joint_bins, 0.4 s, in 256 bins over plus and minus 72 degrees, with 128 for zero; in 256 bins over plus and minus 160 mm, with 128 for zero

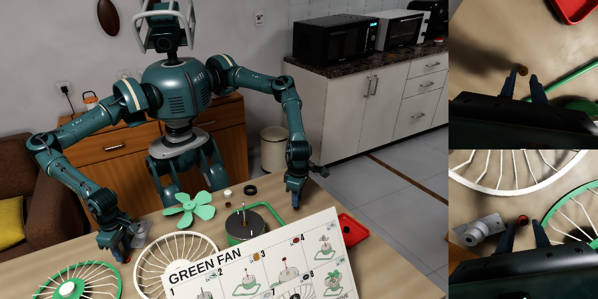R joints 54 80 -71 100 81 -74 -22, 392 -449 39, 1 0 -100, 68 -73 1, 37. L joints 89 14 -116 56 -75 69 64, 585 124 46, 0 0 -100, 42 -91 0, 29. Torso joints 415. Base. Camera 1110 -497 759, -72 46 -52, 58 81 -9

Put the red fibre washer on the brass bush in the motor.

124 125 126 124 125 134 128 85 128 128 128 128 128 128 128 66 128 128 128 128
